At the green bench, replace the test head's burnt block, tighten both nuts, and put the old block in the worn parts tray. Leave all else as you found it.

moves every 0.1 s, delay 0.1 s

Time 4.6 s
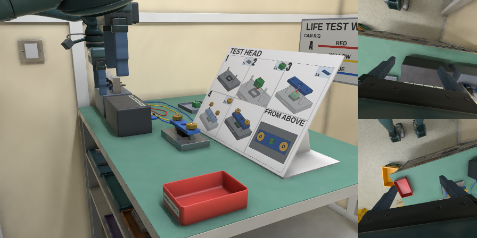C516 R469519398501600500466501594110e478484326 L439545483500600500465500594110e365478483

hold
B500501498
B499504492
B498509485
B498514477
B498518470
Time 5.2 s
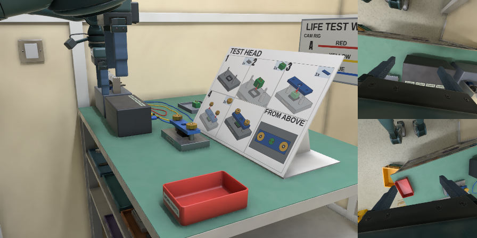C516 R469519397501600500469501595110e475484325 L442545483500600500469500595110e369478487

B497522462
B496525456
B496529451
B496532446
B496534442
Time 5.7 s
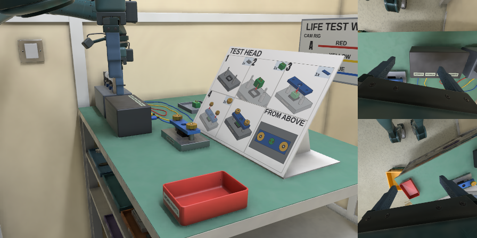C516 R469519394501600500486501599110e463484322 L457545483500600500485500599110e385478499

B496536438
B496537436
B496538434
B496538434
B495538434
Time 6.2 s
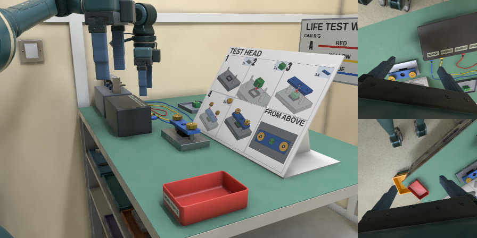C516 R468519388501600499512501599110e445484320 L480545477499600500512500599110e412478511

B495538435
B496537437
B496535441
B496532445
B496529449
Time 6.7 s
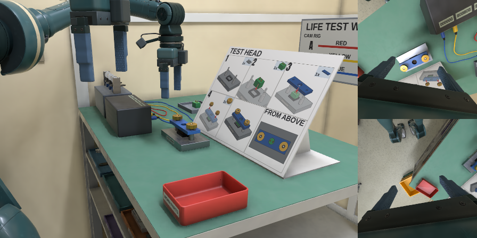C516 R466519384500600499532501595110e428484323 L496545469499600500532500595110e439478516

B497526454
B497523460
B497519467
B498515475
B498510482
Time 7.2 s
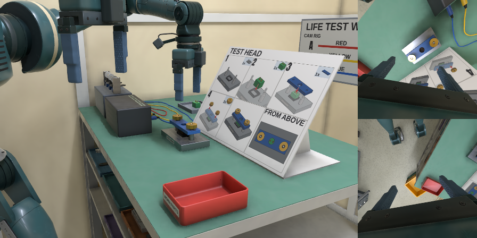C516 R464519382500600499546501589110e418484326 L507545461500600500545500589110e456478516

B499506490
hold
hold
hold
hold
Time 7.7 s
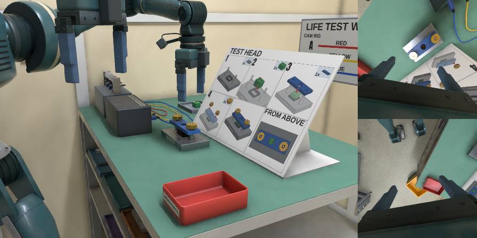C516 R464519381500600499547501588110e417484327 L507545460500600500546500589110e458478516

hold
L500503499500516500460
L500505498500533500460
L500507498500544500460
L500508498500550500460
L500508498500554500465
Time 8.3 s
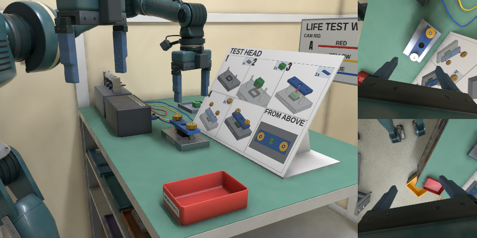C516 R464519381500600499547501588110e417484327 L507547460500600500583500555088e459479516

L500509498500555500500
L500509497500555500500
L500509497500555500500
L500508497500555500500
L500508497500554500500e503507500
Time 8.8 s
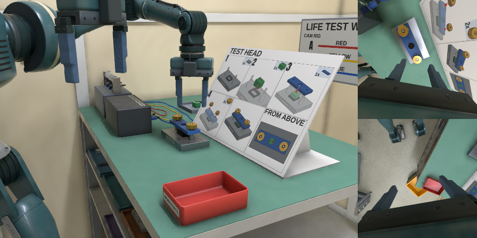C516 R464519381500600499547501588110e417484327 L508552458500600501586501449057e461482515

L500508497500554500500
L500509498500555500500
L500509498500555500500
L500508498500553500500
L500507498499547500500
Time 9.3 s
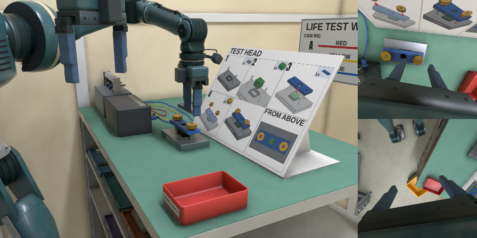C516 R464519381500600499547501588110e417484327 L508557457500600501513501401057e463484514

L500505498499537500500
L499503499500521500500
L500501500500508500500
hold
L500500500
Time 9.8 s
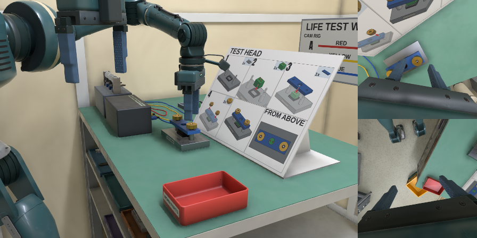C516 R464519381500600499547501588110e417484327 L508558456500600500468500405057e463485514

hold
hold
hold
L500508500
L499516501
L499518501
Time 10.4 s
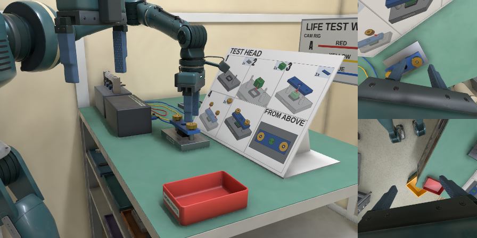C516 R464519381500600499547501588110e417484327 L508562457500600500468500405057e463485513

L500514500500500499460
L501509500500500499460
L500506500500500500460
L500503500500500500460
L500501500500500500463
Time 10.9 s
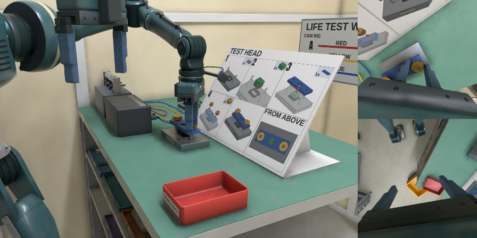C516 R464519381500600499547501588110e417484327 L508567457501600500469500405029e464486513

hold
hold
L500500500500475500500
L500500500500450500500
L500500500500441500500
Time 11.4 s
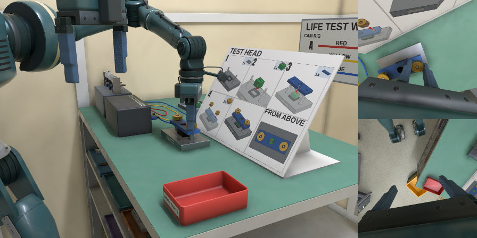C516 R464519381500600499547501588110e417484327 L508566457501600501515500401028e464485512

L500500500500440500500
L500500500500440500500
L500500500500440500500
L500500500500440500500
L500500500500440500500e500498499
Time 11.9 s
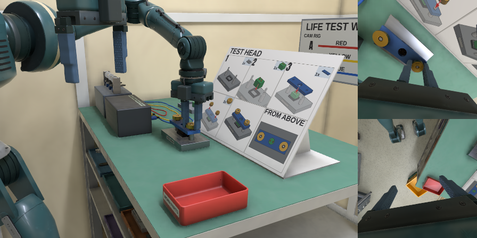C516 R464519381500600499547501588110e417484327 L508566457500600501591500459028e465483511

L500500500500440500500e500499499
L500500500500440500500
L500500500500440500500
L500500500500440500500
L500500500500440500500
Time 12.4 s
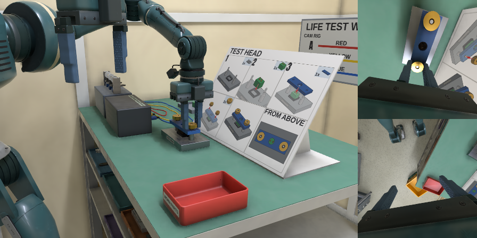C516 R464519381500600499547501588110e417484327 L507566457499600500578500563028e464480510

L500500500500440500500
L500500500500439500500
L500500500500440500500
L500500500500440500500
L500500500500440500500
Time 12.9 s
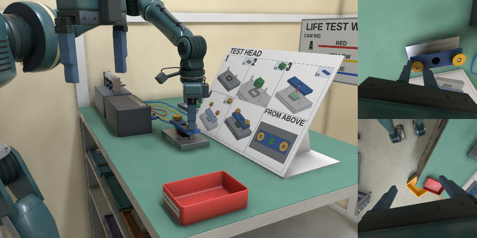C516 R464519381500600499547501588110e417484327 L507566456500600499467500594028e464476507

L500500500500440500500
L500500500500440500500
L500500500500440500500
L500500500500439500500
L500500500500440500500
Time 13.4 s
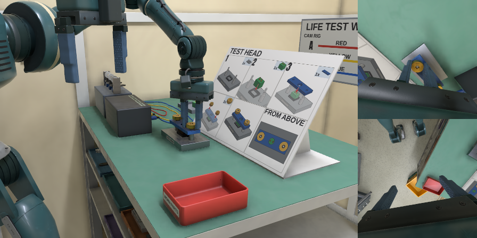C516 R464519381500600499547501588110e417484327 L508566456500600499403500523028e464471503

L500500500500444500500
L500500500500464500500
hold
hold
hold
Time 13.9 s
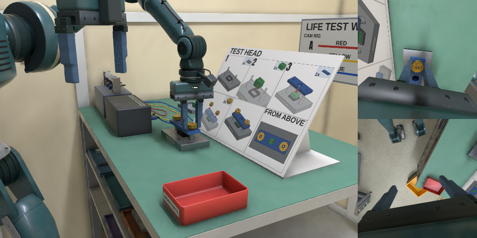C516 R464519381500600499547501588110e417484327 L508566456501600499405500470028e464468500

L500500500500525500514
L500500500500550500508
L500500500500559500500
L500500500500560500500
L500500500500560500500
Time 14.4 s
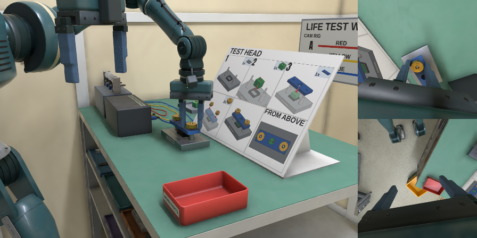C516 R464519381500600499547501588110e417484327 L507566456500600499412501547036e464473505

L500500500500560500500
L500500500500560500500
L500500500500560500500
L500500500501561500500
L501500500500561500500
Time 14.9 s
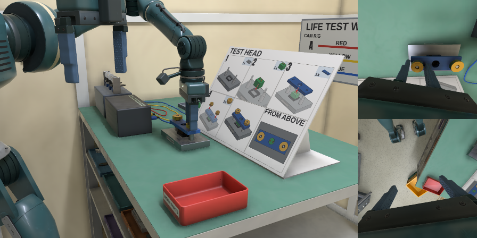C516 R464519381500600499547501588110e417484327 L507566456500600500504500600036e464478508

L500501500500560500500
L500501500500560500500
L500500500500560500500
L500500500500560500500
L500500500500560500500
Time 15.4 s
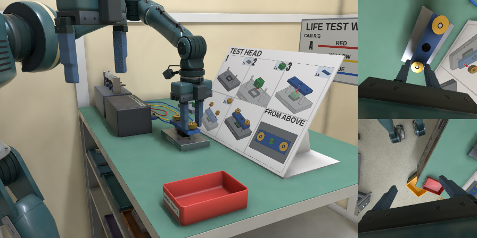C516 R464519381500600499547501588110e417484327 L507566457500600500591500541036e464482510

L500500500500560500500
L500500500500560500500
L500500500500560500500
L500500500500560500500
L500500500500560500500
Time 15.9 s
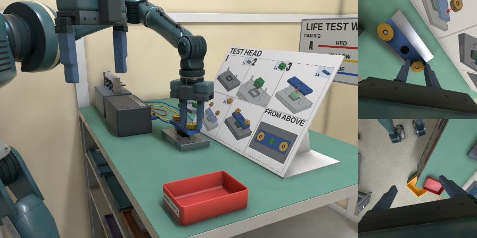C516 R464519381500600499547501588110e417484327 L508566457500600500577500436036e464484511

L500500500500561500500
L500500500500561499500
L500500500500560499500
L500500500500552500464
L500500500500511500500e501495497
